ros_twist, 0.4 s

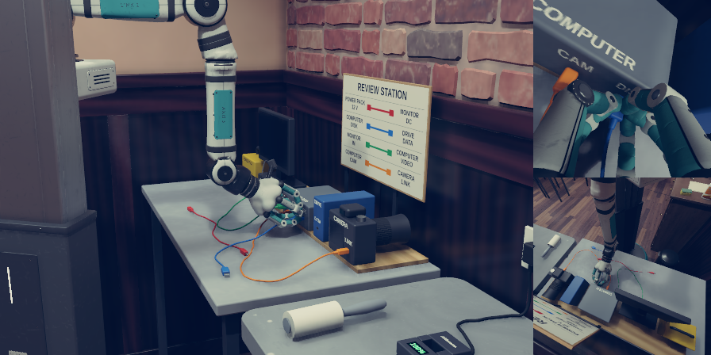R 355 -517 53, 45 -70 -56, -89 -35 -28, 8, tips 0 -10 140, 7 -2 138, 6 9 140, -3 15 143, -12 -11 143. Base. Camera -1182 -823 550, 94 24 -24, 25 -97 -1

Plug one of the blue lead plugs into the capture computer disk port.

twist: {linear: {x: -0.005, y: 0.005, z: -0.002}, angular: {x: 0.00, y: 0.00, z: 0.00}}
gripper: {position: 0.011}
thumb: {thumb_x: 0.000, thumb_y: -0.011, thumb_z: 0.004}
index: {index_x: 0.013, index_y: -0.003, index_z: 0.007}
middle: {middle_x: 0.010, middle_y: 0.015, middle_z: 0.008}
ring: {ring_x: -0.008, ring_y: 0.018, ring_z: 0.009}
little: {little_x: -0.021, little_y: -0.013, little_z: 0.009}
cmd_vel: {linear: {x: 0.000, y: 0.000}, angular: {z: 0.000}}
